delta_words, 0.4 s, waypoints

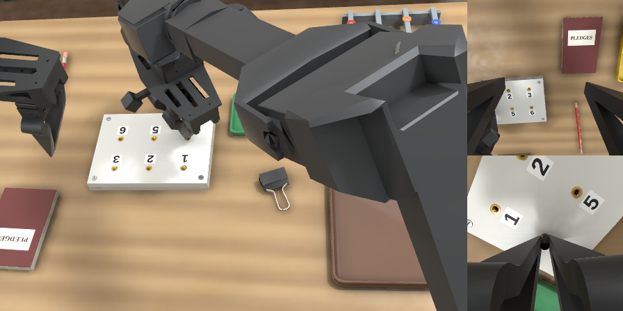R -118 559 444, 3 100 0, -53 1 85, 6. L -256 423 336, 0 100 0, -98 0 20, 66. Camera 592, -9 81 58, 99 11 0

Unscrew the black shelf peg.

R left 2 away 2 tipnear 1 ccw 51 close 6 L right 1 up 1 tipaway 0
